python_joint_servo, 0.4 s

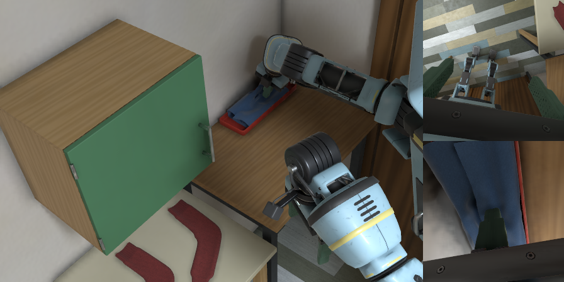R joints 111 57 123 60 80 48 33, 153 -863 54, 13 -26 -96, -47 83 -29, 0. L joints 117 1 -67 75 99 -116 78, 431 -31 414, -1 0 -100, 0 -100 0, 110. Torso joints 492. Base. Camera 747 514 1266, -19 -70 -69, -94 34 -8
right.servo_j([1.943, 0.993, 2.148, 1.053, 1.394, 0.840, 0.569])
right.gripper.move(0.000)
left.servo_j([2.050, 0.025, -1.172, 1.308, 1.724, -2.017, 1.369])
left.gripper.move(0.110)
torso.move(0.492)
base.move(0.000, 0.000, 0.000)

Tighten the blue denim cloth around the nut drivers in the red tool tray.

right.servo_j([1.891, 0.987, 2.102, 0.937, 1.294, 0.988, 0.744])
right.gripper.move(0.027)
